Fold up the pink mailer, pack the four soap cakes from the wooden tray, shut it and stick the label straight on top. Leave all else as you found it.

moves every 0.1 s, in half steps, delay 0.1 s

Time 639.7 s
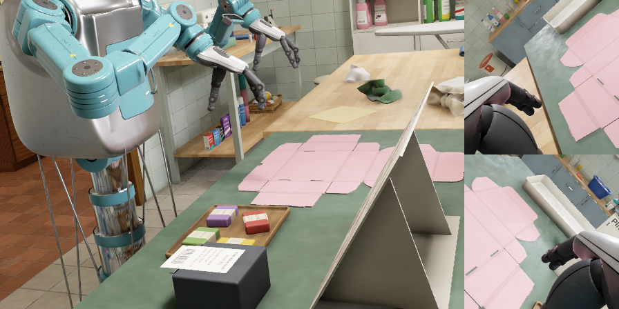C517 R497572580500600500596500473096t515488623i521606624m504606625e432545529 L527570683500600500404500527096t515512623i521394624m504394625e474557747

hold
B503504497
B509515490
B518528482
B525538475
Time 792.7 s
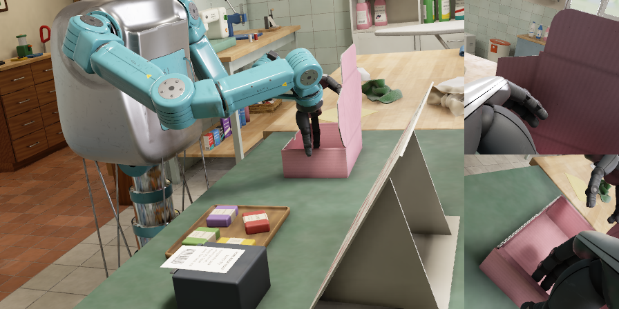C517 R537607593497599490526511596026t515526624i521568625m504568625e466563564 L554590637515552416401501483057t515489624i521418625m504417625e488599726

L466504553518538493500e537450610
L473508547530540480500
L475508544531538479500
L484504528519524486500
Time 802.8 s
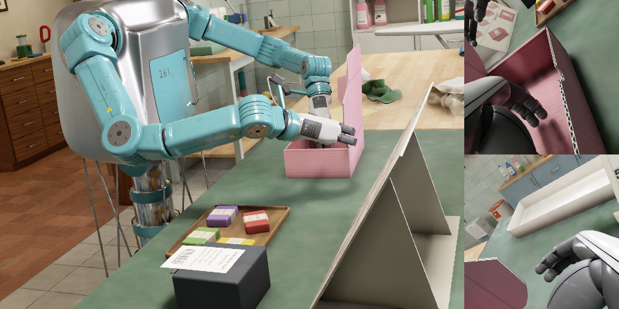C517 R549591571540532586582528451057t515511625i521583626m504582625e439580558 L548620631500600500501500600057t515489624i521417625m505417625e527566722

R509500541 L499526502
hold
L499526506m499498501
Lt499497501
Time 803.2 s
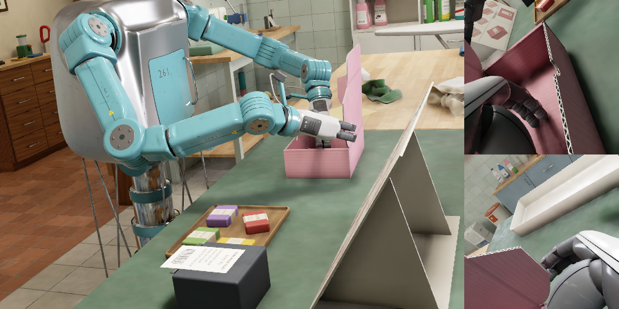C517 R551591579543529585580531449057t515511625i521583626m504582625e440582560 L548622630500600500501500600058t515492624i521418625m505419625e527566721

Lt499496501i500499501m499497501
hold
Lt500496500
R506504496 Lm500497501
Lt499495500
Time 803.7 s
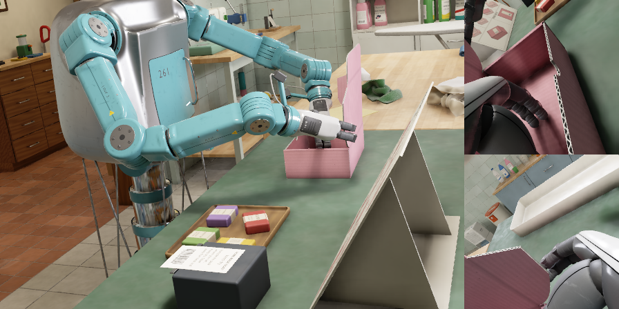C517 R551591579543529585580531449057t515511625i521583626m504582625e440582560 L548622630500600500501500600058t515491625i521417626m504418625e527566721

hold
hold
R502502505 Lt499495500
R500502511500498500500 Li499499500m500497501
R491500511 Lt499494500
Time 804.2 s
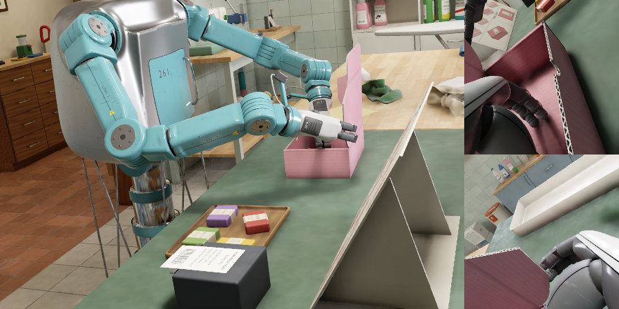C517 R551591579543529585580531449057t515511625i521583626m504582625e440582560 L548622630500600499501501600058t515491624i521417626m504417625e527566721

R482500507
R475500507
R474502509 Lt499494500
R476502516
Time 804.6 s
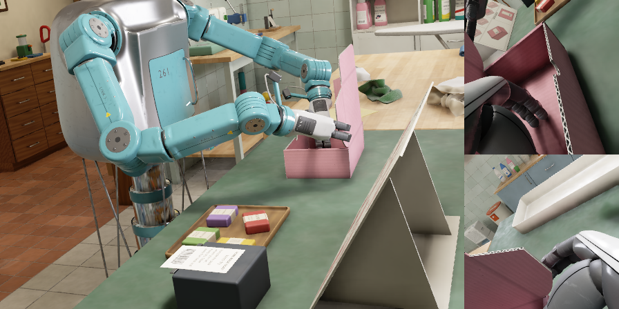C517 R548591581542530586581531450058t515511625i521583626m504584626e436584560 L548622630500600499501501600058t515490624i521417626m504417625e527566721

R476502525m500497499 Lt499493500
R482500536
R489500545500500500500m500494499 Lm500497501
R500498555489504495500i500500499m500494499
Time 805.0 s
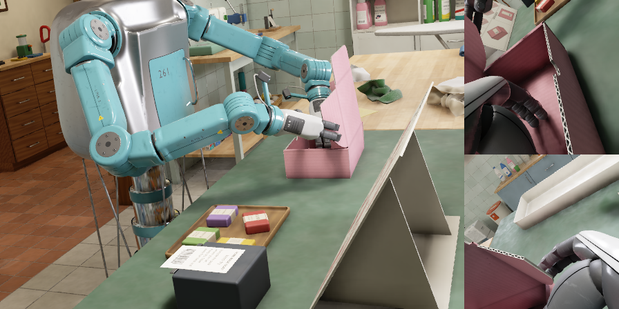C517 R542591586543530585581531449059t515510625i522583626m504587625e431586560 L548622630500600499501501600058t515490624i521417626m504417625e527566721

R509496560475508492500m500494499
R521496563465514489500m500498500 Lt498492500
R531494564460518487500i500496500m500501501
R539496556459522489500m500502501 L498528504i500500499
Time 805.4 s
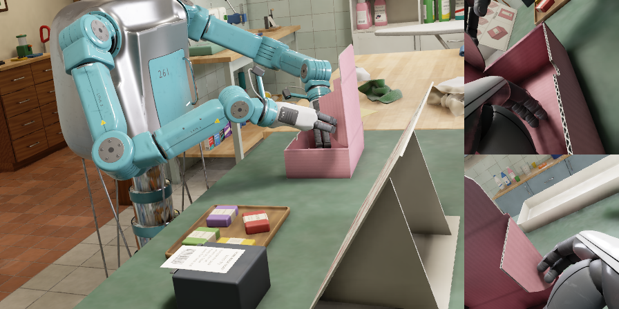C517 R543590596550540577578518440058t515510625i521586625m504580624e431590566 L548622630500600499501501600058t515490624i521417626m504417625e527566721

R545498543460522491500i500497500
R547500531461522494500m500501500
R548504525467520496500i501500501e544502550
R543506516476516496500e539496530 Lt498492500i500500501
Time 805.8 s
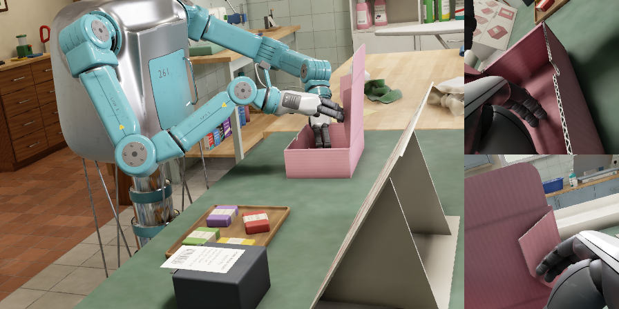C517 R552590605564556553568493427056t515510625i520580625m504582625e439596581 L548622630500600500501500600058t515490624i521417625m504417625e527566721

R536506507484510497500i501502501e530494522
Lt498491499
R507502499500500500500i500502500
R484500497510492502500i500503500
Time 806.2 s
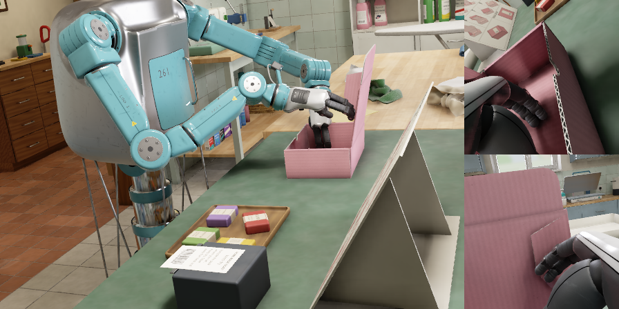C517 R558591607569560541561483423056t515510625i521581626m504582625e445595586 L548622630500600500500500600058t515490624i521417625m504417625e527566721

R463496495523484503500m501501500 Lm501498501
R441498485537478505500 Lt498491500
R429500478543470507500i500503499
R433502473517464507500 Li501501500
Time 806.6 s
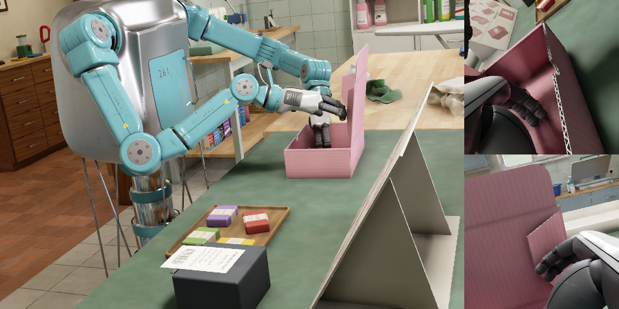C517 R550590606563554556568495427057t515510625i521582626m504583625e438595579 L548622630500600499500501600058t515490624i521416626m504416625e527566721

R444506474482462505500m499500500
R451510477464460502500i500501500
R455510478464460502500i500499500 Li500501500
R471508485478474501500
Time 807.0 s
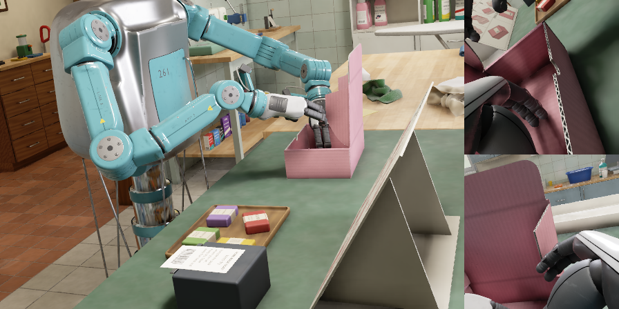C517 R537591602544560567585495448058t515510625i521584625m504583625e428587561 L548622630500600499500501600058t516490624i521417625m504416625e527566721

R490504493 Li500502500
Lt497490500
Lm500499501
R503502497499500502500
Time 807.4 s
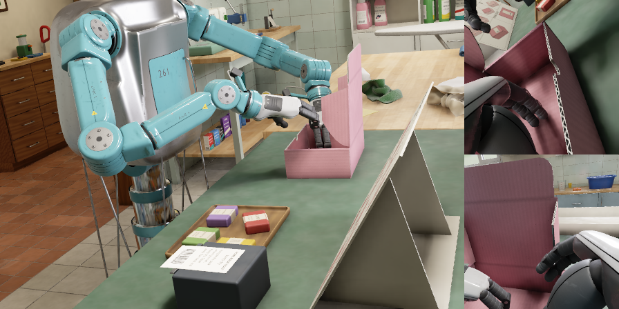C517 R532592600537566565590491458058t515510625i521583625m504583625e426582555 L548622630500600499500501600058t516490624i521417625m504417625e527566721

hold
hold
R472506464493496501500 L498482504t497496500i500495500m500492501
R442510427485490504500 L498434504t497499500i500492500m500489501e518468514
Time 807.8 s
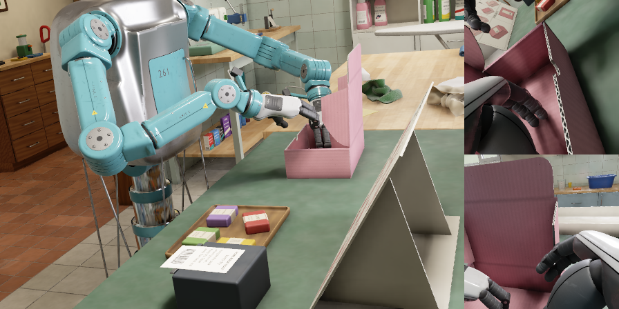C517 R532592600536567565590491458058t515510625i521583625m504583625e426582555 L548622630500600500500500600058t515490625i521417625m504417625e527566721

R429508408480488507500 L500392500t500509500e524450515
R430506409478488506500 L502388512500498500500t502511500m500498499
R438508408475486507500 L510414543500494500500i500499500m500502499
R444508404473484508500 L519444578500490500500t502505500
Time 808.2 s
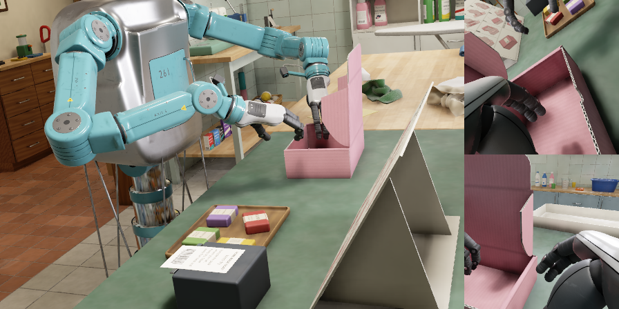C517 R519594583529576558594489466058t515510625i521583625m504583625e412568543 L548604631500600500500500600069t513492625i521409625m504407626e531558724

R451506402469482511500 L524466600499486502500
R456504400465480511500 L526480607501484503500
R464506397462478512500 L527488610501484503500
R467506394460478511500 L528488608500486500500
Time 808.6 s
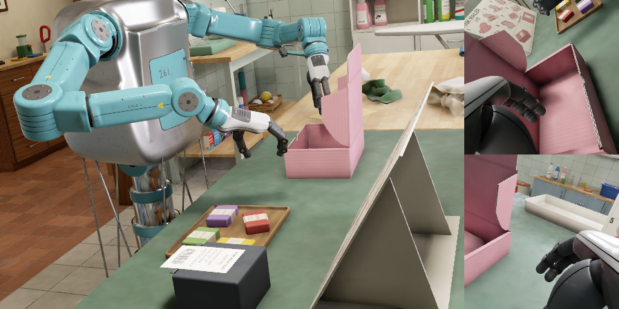C517 R508596562518589542598489481058t515510625i521583625m504583625e404553537 L552595651500600500491500600073t515497625i521409625m504409625e529554742

R469506395458476512500 L527488610500486500500e465470587
R468506397458476512500 L527488610502484501500e463464580
R463508404460478511500 L527488610502484501500
R462510416466482509500 L524490602502486501500
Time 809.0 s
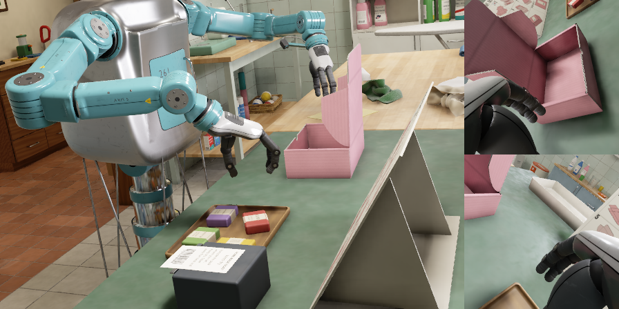C517 R500597538505599516600495500058t515510625i521583625m504583625e403548535 L558592674500600500480500598073t515497625i521409625m504409625e521548761

R474506449480490507500 L516492564500492500500
R491504481492496503500 L506498522
R500502496
hold
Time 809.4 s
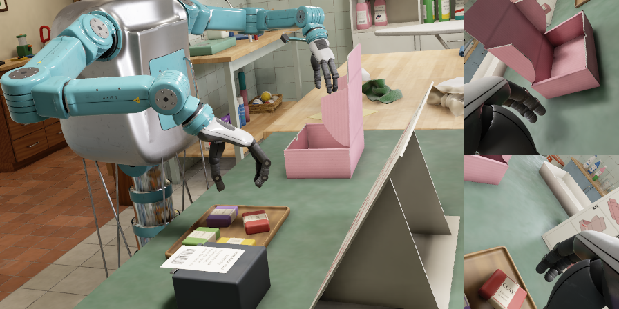C517 R495598526500600500600500509058t515510625i521583625m504583625e401545535 L561590688500600500473501596073t515497625i521409625m504409625e515544769

L500500500
hold
L500500500
R499500502 L498500499
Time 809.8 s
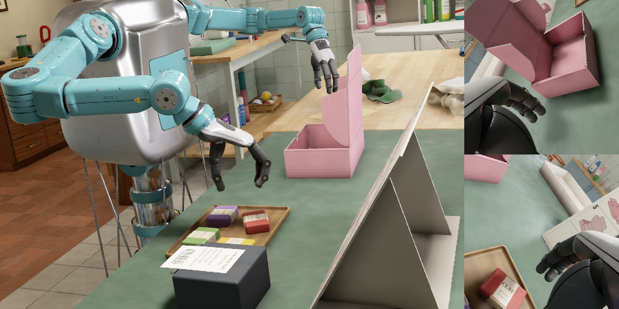C517 R495598526500600500600500509058t515510625i521583625m504583625e401545535 L561590688500600500473500596073t515497625i521409625m504409625e515544769

hold
R497500501
hold
hold
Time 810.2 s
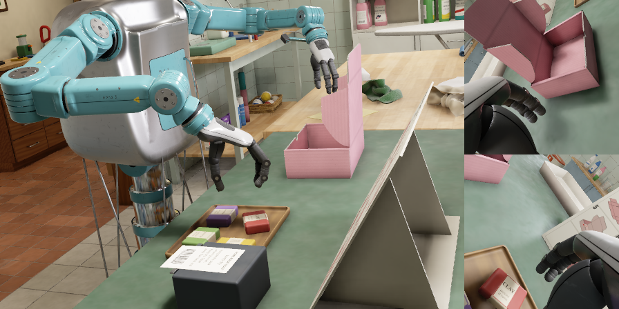C517 R495598526500600500600500509058t515510625i521583625m504583625e401545535 L561590688500600500473500596073t515497625i521409625m504409625e515544769

hold
R513524516500502500500
R525550533
R528562536500502500500 L500500500
R521558527
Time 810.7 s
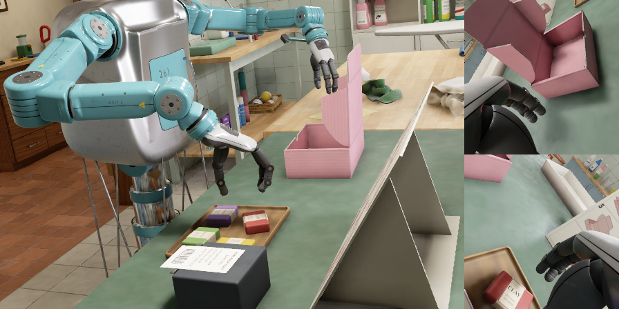C517 R497603530500600500600500508058t515510625i521583625m504583625e403548535 L561590688500600500473500596073t515497625i521409625m504409625e515544769

R513552516500502500500
R505544509
R501542503
R500538500
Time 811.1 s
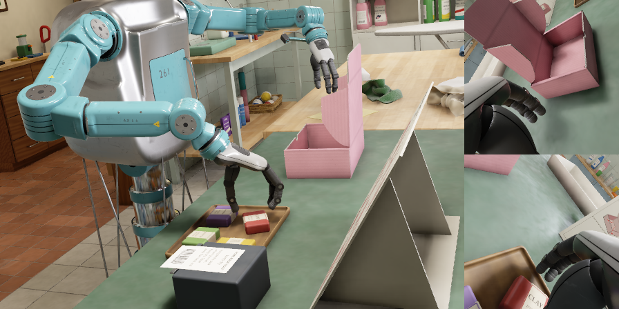C517 R500614534500600501600500507058t515510625i521583625m504583625e406555537 L561590688500600500473500596073t515497625i521409625m504409625e515544769

R500524500
hold
hold
hold
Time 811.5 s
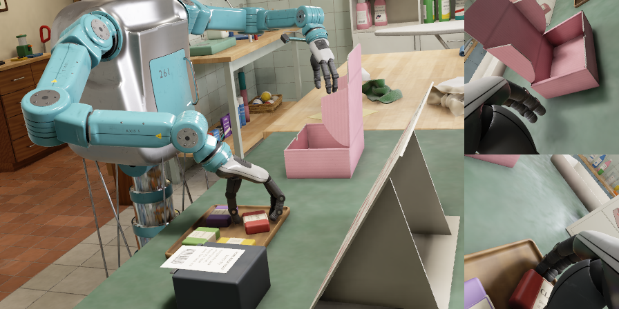C517 R500620534500600500600500507058t515510625i521583625m504583625e407557538 L561590688500600500473500596073t515497625i521409625m504409625e515544769

Rt500504499i500494500m500494500
Rt500509499i500488500m500489500
Rt500511500i500488501m500488500
Rt500511500i500488500m500488500
Rt500504500i500499500m500499500
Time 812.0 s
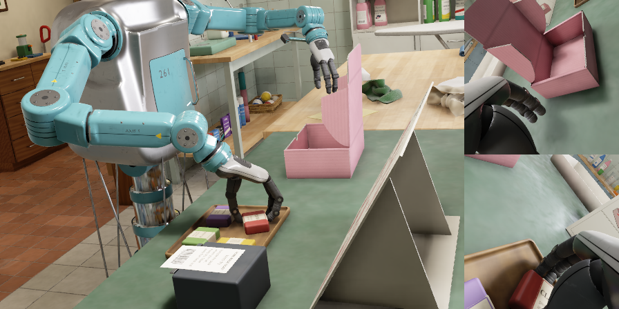C517 R500620534500600500600500507044t515515624i521575625m504575626e407557538 L561590688500600500473500596073t515497625i521409625m504409625e515544769

Rt501515497i499494498m501497498
Rt502526494i499488497m501495497
Rt502527493i499485496m501492497
Rt502527493i500481496m500489497
Rm500488497
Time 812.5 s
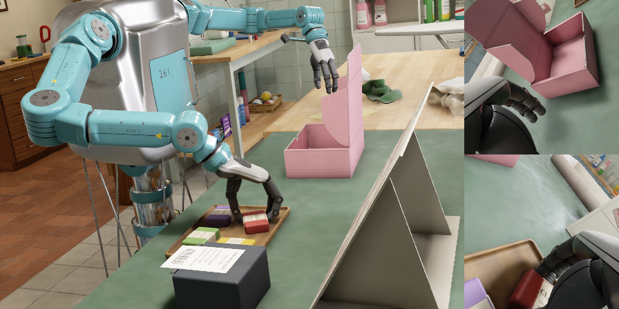C517 R500620534500600500600500507042t516518624i521575625m504575625e407557538 L561590688500600500473500596073t515497625i521409625m504409625e515544769

Rt501526494
hold
R500498500
R500494500
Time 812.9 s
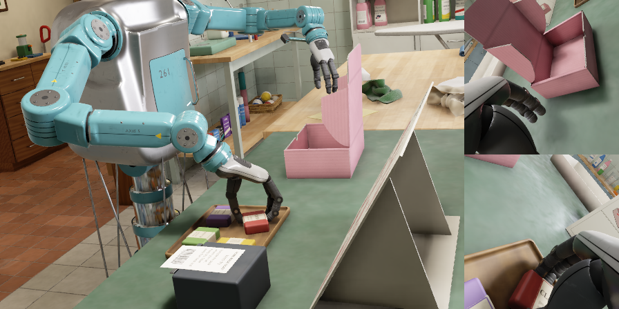C517 R500620534500600500600500507042t515517624i522574625m504575625e407557538 L561590688500600500473500596073t515497625i521409625m504409625e515544769

R500478500
R500454500e493472491
R504432506
R509420519
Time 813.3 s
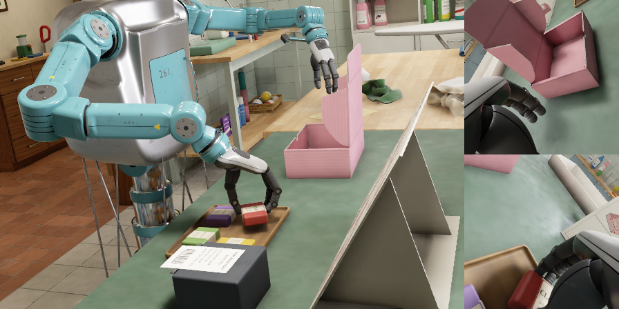C517 R500613534500600500600500507042t515517624i522574625m504574625e406555537 L561590688500600500473500596073t515497625i521409625m504409625e515544769

R516418544500502500500
R526416570
R534420589500502500500
R537426596500504500500
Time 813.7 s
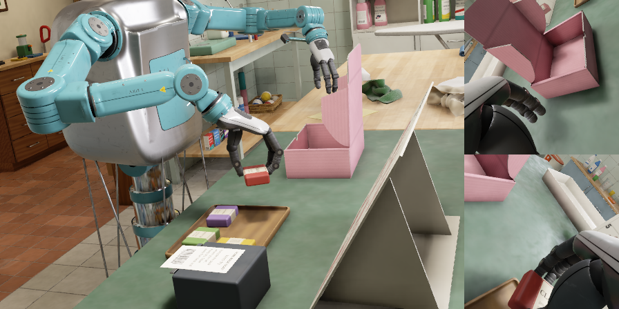C517 R504596545500600500600500506042t515517624i522574625m504574625e408551535 L561590688500600500473500596073t515497625i521409625m504409625e515544769

R539438602500504500500
R540450609500504500500
R544464615500504500500
R545480618500504500500
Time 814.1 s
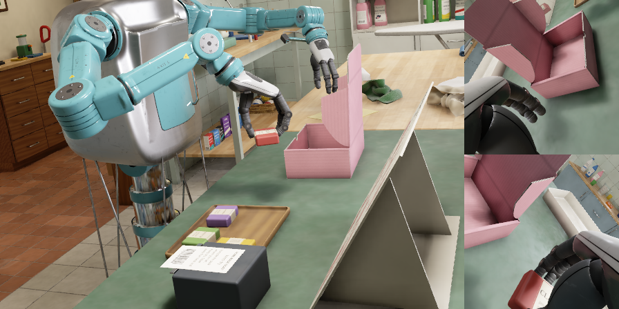C517 R512584567500600500600500503042t515517624i522574625m504574625e422556537 L561590688500600500473500596073t515497625i521409625m504409625e515544769

R548496616500504500500
R548510615500504500500
R551524614500504500500
R552534612501504498500
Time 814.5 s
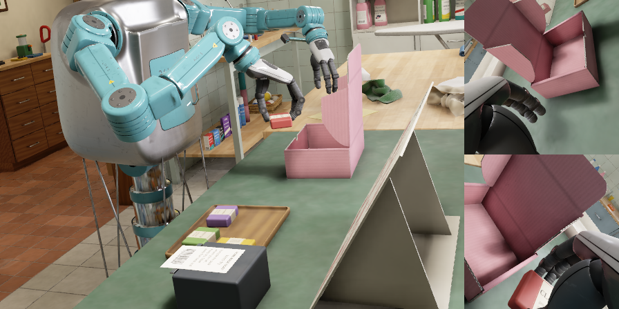C517 R522584591500600500600500499042t515517624i522574625m504574625e444563546 L561590688500600500473500596073t515497625i521409625m504409625e515544769

R554542608501504498500e575524574
R557544605500504500500e571520578
R563540601500504500500e568514584
R568534599501506498500e566508589
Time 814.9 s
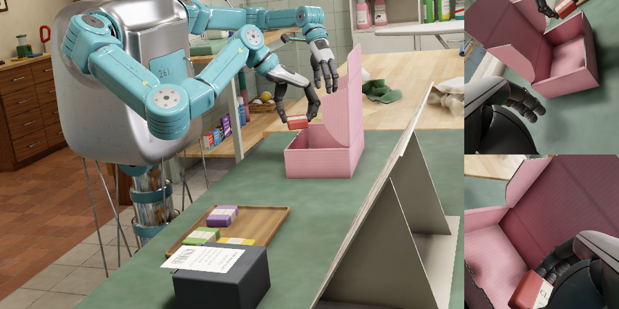C517 R534592614499600500600501496042t515517624i522574625m504574625e461568562 L561590688500600500473500596073t515497625i521409625m504409625e515544769

R573524593e561496592
R573512584501504498500t502528493m500490497e557486590
R558520562
R535548530
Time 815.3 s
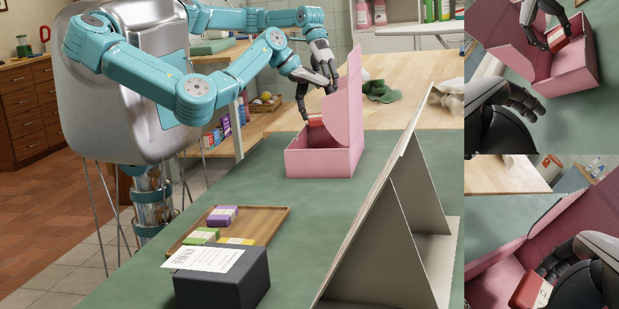C517 R549597633499600500600501493042t515517624i522574625m504574625e474567582 L561590688500600500473500596073t515497625i521409625m504409625e515544769

R517570505
R508578497
R504572495
R503558497
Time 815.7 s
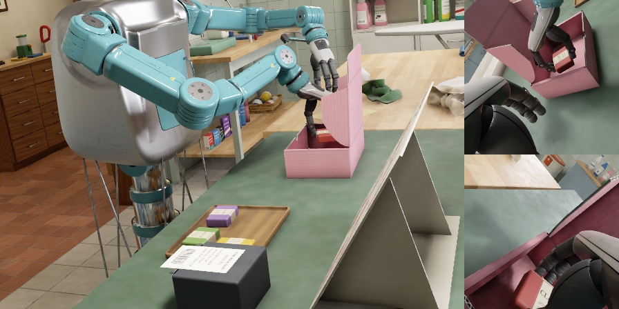C517 R553611636500600500600500492042t515517624i522574625m504574625e475571588 L561590688500600500473500596073t515497625i521409625m504409625e515544769

R501542498
R498532499
R498522499
hold
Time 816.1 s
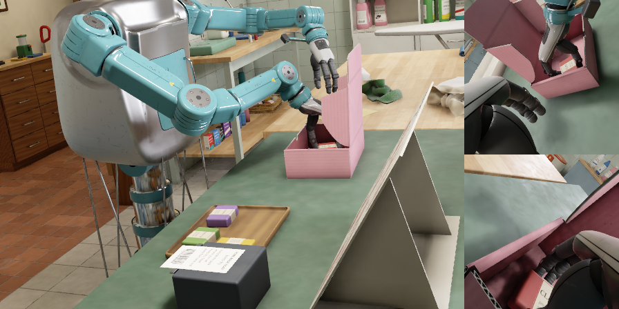C517 R553619635500600500600500493042t515517624i522574625m504574625e472574589 L561590688500600500473500596073t515497625i521409625m504409625e515544769

R501502498
hold
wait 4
Re491518520
R501500503e481532533
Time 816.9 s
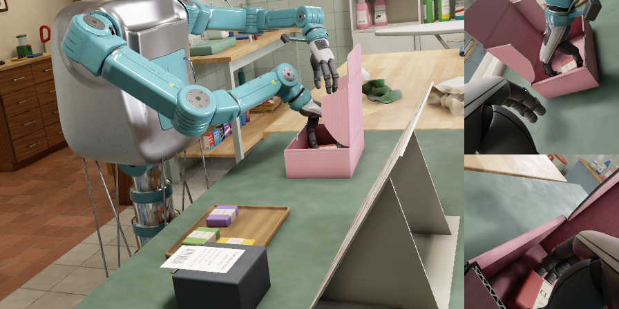C517 R553620635500600500600500493042t515517624i522574625m504574625e472575589 L561590688500600500473500596073t515497625i521409625m504409625e515544769

Re473546552
Re474542550
Re480528541
R498500499
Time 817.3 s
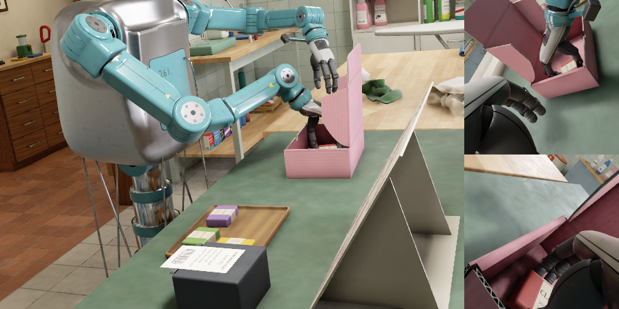C517 R553620635500600501600500493042t515517624i522574625m504574625e468582597 L561590688500600500473500596073t515497625i521409625m504409625e515544769

R498500499498502499500
hold
hold
Rt503525494i499484496m500491498
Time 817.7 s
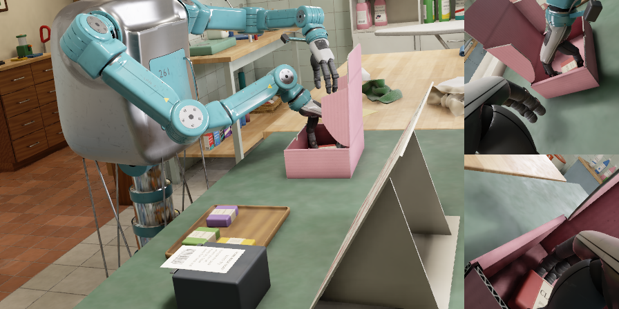C517 R553620635500600500600500492042t515517624i522574625m504574625e466584600 L561590688500600500473500596073t515497625i521409625m504409625e515544769

Rt501511498i499493498m500496499
Rt500499500i500501500m500501500
hold
Rt500499500i501502500m500502500
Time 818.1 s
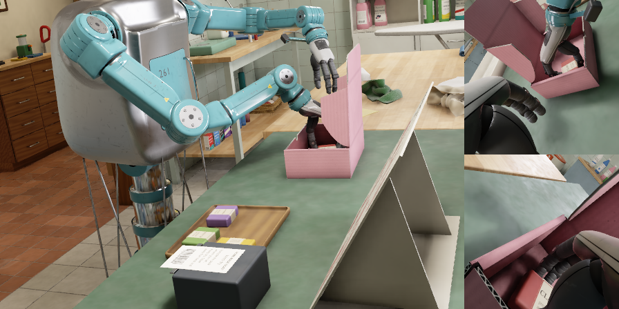C517 R553620635500600500600500492045t516515624i521575625m504575626e466584600 L561590688500600500473500596073t515497625i521409625m504409625e515544769

Rt500499500i500502500m500502500
Rt500497500i500504500m500504500
Rt500493500i500507500m500507500
Rt500495500i500506500
